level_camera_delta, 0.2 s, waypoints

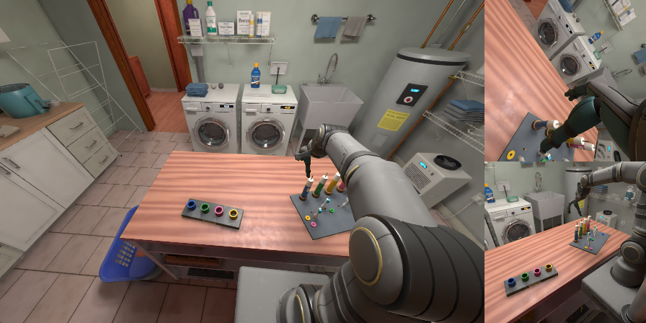R 239 441 442, 10 99 -9, -1 9 100, 81, tips 13 -10 103, 20 89 104, 6 90 105. Base. Camera 724, 0 68 73, 100 0 0

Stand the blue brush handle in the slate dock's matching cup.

R522546514492486499500t500500500i500500500m500500500 B500500500
